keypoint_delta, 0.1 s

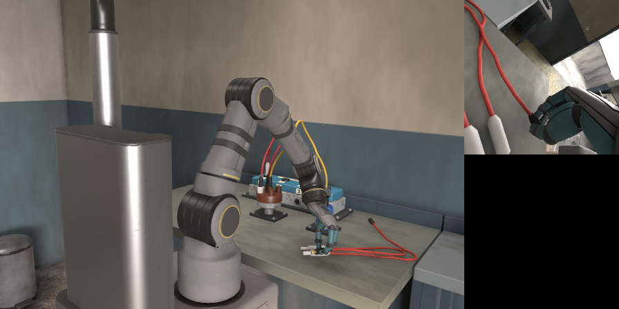R 234 421 911, -17 98 -8, 43 0 -90, 8, tips 13 30 103, 18 51 104, 4 51 104. Base. Camera 463, 0 19 98, 100 -1 0

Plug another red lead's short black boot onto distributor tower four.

R483485506497499492496501511t501512496i499493498m500496499 B500500500
